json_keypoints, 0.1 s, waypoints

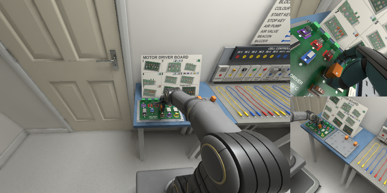R 473 19 52, 0 1 -100, 100 -6 -1, 37, tips 13 15 104, 21 64 106, 5 65 105. Base. Camera 23 154 549, 74 -5 -67, -6 -100 0
{"arm": {"points": [473.7, 17.6, 172.0, 444.5, 20.2, 52.1, 501.6, 17.0, 51.8], "thumb": [12.6, 14.6, 104.2], "index": [20.6, 64.1, 105.6], "middle": [5.0, 64.6, 104.9]}, "base": [0.0, 0.0, 0.000]}

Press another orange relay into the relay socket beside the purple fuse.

{"arm": {"points": [475.4, 13.4, 200.4, 446.6, 15.9, 80.6, 503.2, 12.8, 80.3], "thumb": [13.1, 14.6, 104.2], "index": [20.6, 63.8, 105.5], "middle": [5.0, 63.2, 105.7]}, "base": [0.3, 0.5, 0.000]}
